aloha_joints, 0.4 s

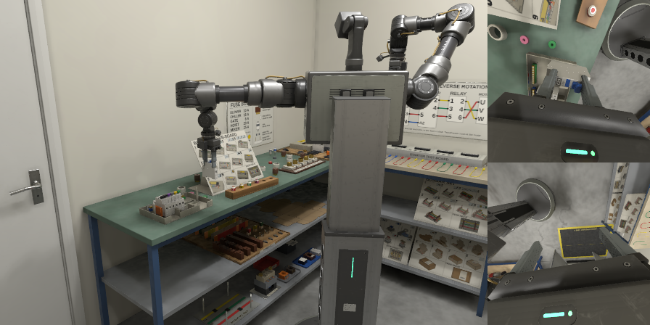R joints -30 146 61 116 -77 47 100, 419 -259 530, 0 0 -100, 90 -44 0, 110. L joints 85 108 -98 120 -78 -5 -114, 207 603 192, 0 -1 -100, -57 -82 1, 44. Torso joints 900. Base. Camera -1439 265 635, 96 10 -25, 10 -99 -1
[1.491, 1.892, -1.718, 2.097, -1.360, -0.081, -1.983, 0.40, -0.522, 2.556, 1.063, 2.016, -1.347, 0.819, 1.749, 1.00, 0.900, 0.000, 0.000, 0.000]

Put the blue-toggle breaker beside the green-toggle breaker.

[1.259, 2.038, -1.668, 1.864, -1.169, 0.029, -2.344, 0.31, -0.525, 2.555, 1.063, 2.022, -1.342, 0.814, 1.756, 1.00, 0.903, 0.000, 0.000, 0.000]
